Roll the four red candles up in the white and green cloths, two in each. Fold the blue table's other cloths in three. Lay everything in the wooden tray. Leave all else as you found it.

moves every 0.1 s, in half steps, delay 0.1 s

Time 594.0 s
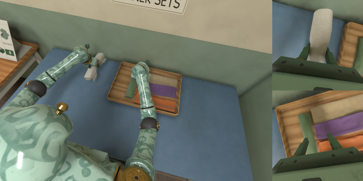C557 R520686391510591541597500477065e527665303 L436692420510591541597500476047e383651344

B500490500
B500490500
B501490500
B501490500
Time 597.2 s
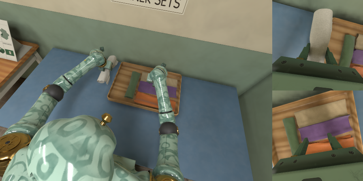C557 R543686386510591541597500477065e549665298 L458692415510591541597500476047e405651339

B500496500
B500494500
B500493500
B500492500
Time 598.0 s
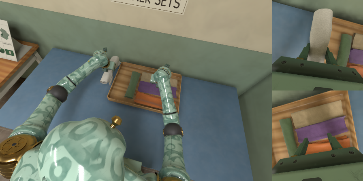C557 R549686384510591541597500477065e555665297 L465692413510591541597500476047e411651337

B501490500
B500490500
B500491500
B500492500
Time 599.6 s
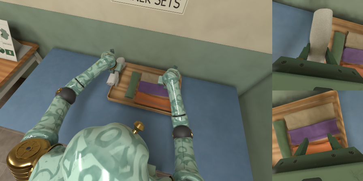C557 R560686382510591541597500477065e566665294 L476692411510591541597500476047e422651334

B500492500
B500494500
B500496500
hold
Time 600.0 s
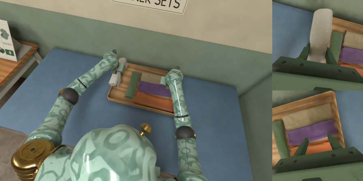C557 R563686381510591541597500477065e569665293 L478692410510591541597500476047e425651334

hold
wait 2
L499498498500500500504
hold
hold
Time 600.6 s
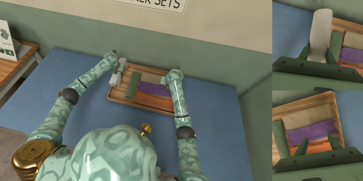C557 R563686381510591541597500477065e569665293 L478692410510591541597500476047e425651334

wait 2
L500502497
L502508496
L501514494
L502518493
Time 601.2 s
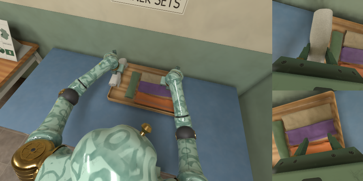C557 R563686381510591541597500477065e569665293 L478693409510591541597500476047e425652333

L501520494
L502520493
L502522493500498500500
L502522496
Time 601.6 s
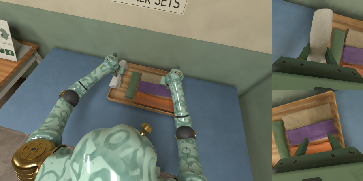C557 R563686381510591541597500477065e569665293 L479698408510591541597500476047e425654332

L503520498
L503520498
L502520496
L503520498
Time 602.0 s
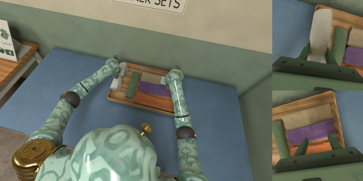C557 R563686381510591541597500477065e569665293 L479703408510591541597500477047e426656331

L503520498
L506520498
L506520498
L506520498
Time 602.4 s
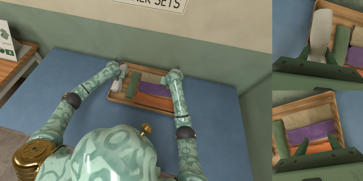C557 R563686381510591541597500477065e569665293 L480708407510591541597500477047e428658331

L508520497
L509520496
L510518497
L512518496
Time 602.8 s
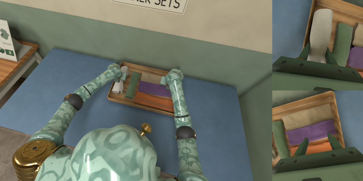C557 R563686381510591541597500477065e569665293 L482713407510591541597500477047e430659330

L512516496
L512516496
L512512496
L509508496
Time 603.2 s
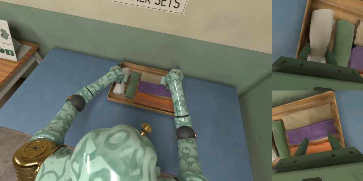C557 R563686381510591541597500477065e569665293 L485717406510591541597500477047e433660329

hold
L502502499
hold
hold
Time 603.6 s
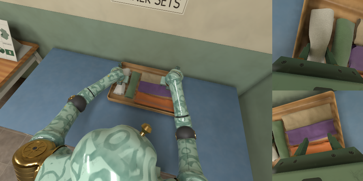C557 R562686381510591541597500477065e569665293 L485718406510591541597500477046e433660329

L500500500500500500510
L500500500500500500504
hold
hold
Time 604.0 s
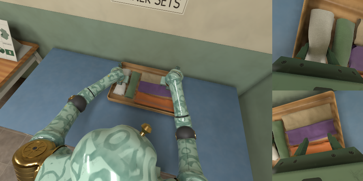C557 R563686381510591541597500477065e569665293 L486718406510591541597500477051e433660329

L500498497500500500507
hold
L500498500500500500503
hold
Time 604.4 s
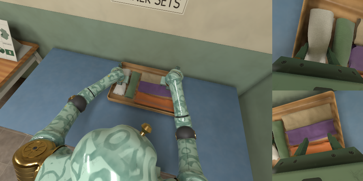C557 R563686381510591541597500477065e569665293 L486718406510591541597500477062e433660329

hold
hold
L499484498
L498470497502500499504
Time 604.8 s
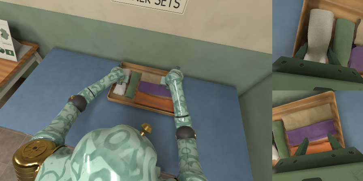C557 R563686381510591541597500477065e569665293 L486717406510591541597500477061e433660330

L498454494
L497444492500498500504
L496438491
L492438486500500500503e474482509
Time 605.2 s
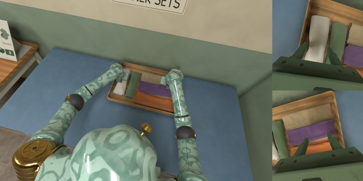C557 R563686381510591541597500477065e569665293 L485706405510590542597500477069e429658331

L486440481
L483442477500500500504
L481448474
L478454474497500500503
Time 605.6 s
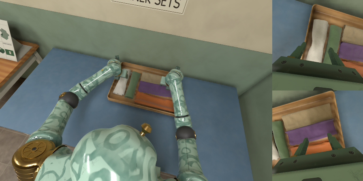C557 R563686381510591541597500477065e569665293 L482693401510590542597500477076e422655332

L473460470
L470464470498500501503
L465466466
L464468464500500500503
